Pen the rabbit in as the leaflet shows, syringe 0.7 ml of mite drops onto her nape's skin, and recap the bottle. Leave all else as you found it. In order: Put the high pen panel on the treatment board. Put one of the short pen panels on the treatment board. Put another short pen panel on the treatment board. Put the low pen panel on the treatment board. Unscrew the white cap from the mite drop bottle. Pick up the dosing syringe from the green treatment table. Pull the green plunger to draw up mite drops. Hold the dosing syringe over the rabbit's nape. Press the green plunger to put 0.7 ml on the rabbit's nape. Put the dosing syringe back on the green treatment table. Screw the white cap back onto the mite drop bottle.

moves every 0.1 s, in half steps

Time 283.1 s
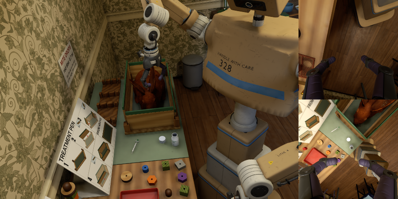C538 R491656470500600501575500566049t500467631i500533632e494570524 L552723334500600500592500539067t500542646i500459647e598626348

hold
hold
hold
hold
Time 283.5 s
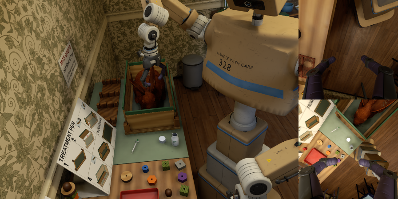C538 R491656470500600500575500566049t500467631i500533632e494570524 L552723335500600500592500539067t500542646i500459647e597627349

hold
hold
hold
hold
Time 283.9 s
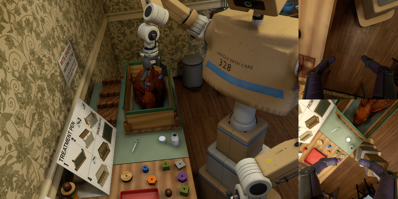C538 R491656470500600500575500566049t500467631i500533632e494570524 L552723335500600500592500539067t500542646i500459647e597626349

R503510504497492501500 L493496521511500501500
R505522507495484502500 L482498545525500505500
R505534512491476500500 L469498572539500508500
R506544515490470501500e472538521 L463500592550500509500
